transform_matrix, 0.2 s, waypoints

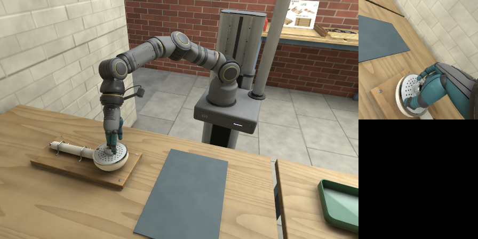R 614 -193 87, 0 1 -100, 93 36 0, 33, tips 13 8 105, 13 70 105, 6 37 62. Base. Camera 972 146 518, -75 -30 -59, -39 92 3
matrix: -0.361 0.933 0.000 0.614 0.933 0.361 0.007 -0.193 0.006 0.003 -1.000 0.087; gripper: 0.033; thumb: 0.013 0.008 0.105; index: 0.013 0.070 0.105; middle: 0.006 0.037 0.062
base: 0.000 0.000 0.000

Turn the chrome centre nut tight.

matrix: -0.359 0.933 0.003 0.633 0.933 0.359 0.004 -0.207 0.003 0.004 -1.000 0.086; thumb: 0.013 0.007 0.105; index: 0.014 0.070 0.106
